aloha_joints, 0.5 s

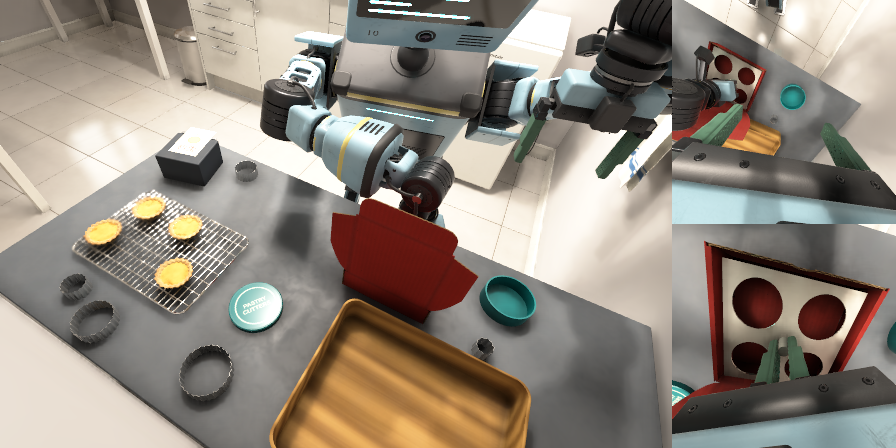R joints 140 -2 -97 72 104 -87 61, 540 69 58, 1 0 -100, -18 98 0, 13. L joints 169 39 -95 81 -59 116 -132, 499 253 329, 0 0 -100, 0 100 0, 110. Torso joints 247. Base. Camera 982 3 628, -65 -12 -75, -24 97 6
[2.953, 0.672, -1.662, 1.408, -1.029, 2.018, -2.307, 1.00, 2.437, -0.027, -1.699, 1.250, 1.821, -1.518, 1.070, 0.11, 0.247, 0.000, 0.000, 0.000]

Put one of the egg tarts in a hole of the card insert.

[2.951, 0.673, -1.663, 1.410, -1.030, 2.016, -2.306, 1.00, 2.406, -0.028, -1.730, 1.260, 1.801, -1.477, 1.076, 0.35, 0.248, 0.000, 0.000, 0.000]
